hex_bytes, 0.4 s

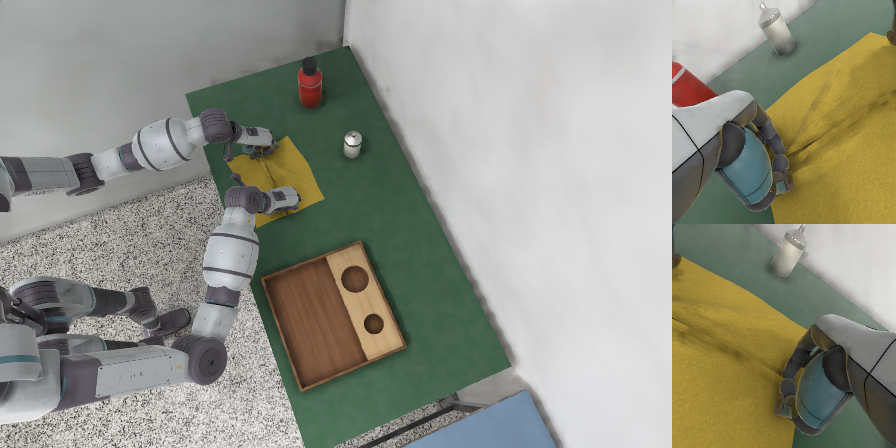R -124 1389 561, -1 100 0, 92 1 39, 0, tips 25 51 131, 28 69 133, 8 56 79. L -212 1389 765, -1 100 0, -92 -1 -40, 0, tips 25 -51 131, 27 -70 133, 9 -56 78. Base. Camera 1387, 3 94 34, 100 -4 0

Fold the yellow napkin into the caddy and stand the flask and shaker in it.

7FD7F6652800800800FFF80A80D7FC80080080080080080080480D64C800800800FFF8077ED7FD7FC80E7F5800800800800800800
